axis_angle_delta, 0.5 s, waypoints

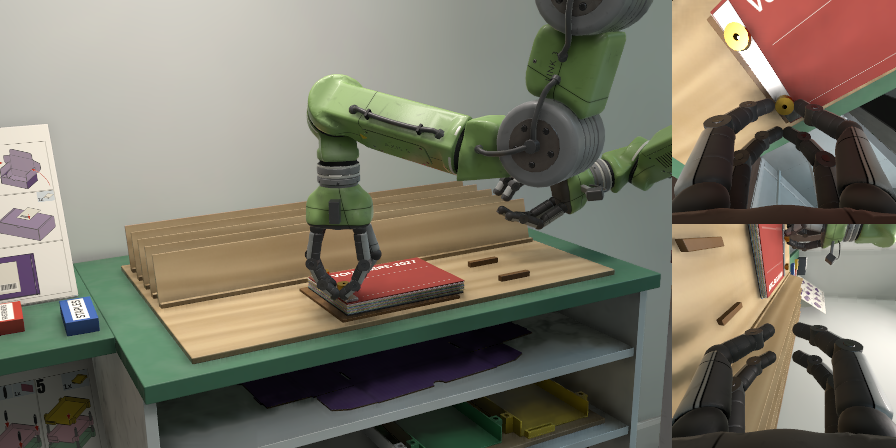R 445 -37 931, 26 94 -21, 1 22 98, 19, tips 18 -17 147, 18 17 147, -18 17 147, -18 -18 147. L 343 329 876, 0 0 -100, -57 -82 0, 19, tips 18 17 147, 18 -18 146, -18 -8 147, -18 6 148. Base. Camera -649 799 1257, 88 -41 -25, -43 -90 -3

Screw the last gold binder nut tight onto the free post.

right position: 0.0 0.0 0.0; gripper: 1.9; thumb: 0.0 0.0 -0.1; index: 0.0 0.0 0.0; middle: 0.0 0.0 0.0; ring: 0.0 0.0 0.0
left position: 0.1 0.1 0.0; rotation: -0.01 0.04 -1.00 3.5; gripper: 0.0; thumb: 0.0 -1.9 -0.9; index: 0.0 2.6 -1.2; middle: 0.0 2.5 -1.6; ring: 0.0 -2.7 -1.7
base: 0.0 0.0 0.0
